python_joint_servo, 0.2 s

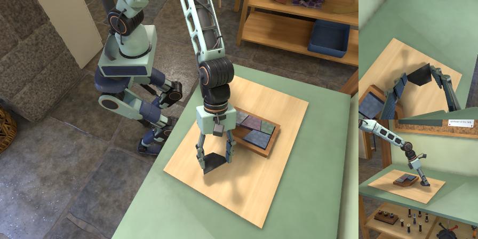R joints 24 37 -36 97 14 30 12, 374 -516 96, 5 -44 -90, -96 -28 8, 74. Torso joints 238. Base. Camera 323 -768 731, -10 53 -85, 100 6 -7
arm.servo_j([0.411, 0.647, -0.636, 1.688, 0.241, 0.526, 0.210])
arm.gripper.move(0.074)
torso.move(0.238)
base.move(0.000, 0.000, 0.000)

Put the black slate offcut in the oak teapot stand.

arm.servo_j([0.543, 0.608, -0.477, 1.639, 0.225, 0.632, -0.063])
arm.gripper.move(0.060)
